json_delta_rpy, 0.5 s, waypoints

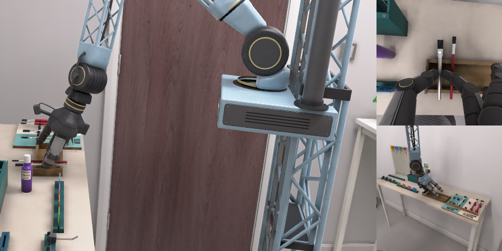R 653 125 738, 37 8 -93, 28 -96 3, 2, tips 0 -12 175, 30 119 162, 0 13 177, -30 119 162. Camera 203 1550 1310, 3 -96 -28, -99 -7 11

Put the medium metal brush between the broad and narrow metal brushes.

{"arm": {"position": {"x": 4.7, "y": -14.6, "z": 33.9}, "grip": 0.00, "thumb": {"thumb_x": 0.0, "thumb_y": 24.5, "thumb_z": -13.5}, "index": {"index_x": 0.0, "index_y": -15.4, "index_z": 10.3}, "middle": {"middle_x": 0.0, "middle_y": -39.6, "middle_z": -24.7}, "ring": {"ring_x": 0.0, "ring_y": -15.3, "ring_z": 10.3}}}
